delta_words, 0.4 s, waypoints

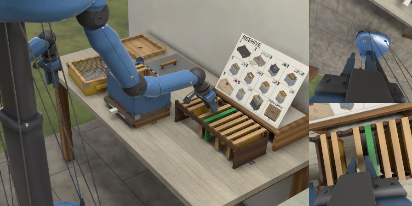R 272 1229 1860, 38 89 26, 57 0 -82, 27. L -454 1144 1926, 0 100 1, 77 1 -64, 32. Base. Camera 1381, 0 54 84, 100 -1 0

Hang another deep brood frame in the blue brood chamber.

R down 27 tipaway 0 L up 1 B500500501
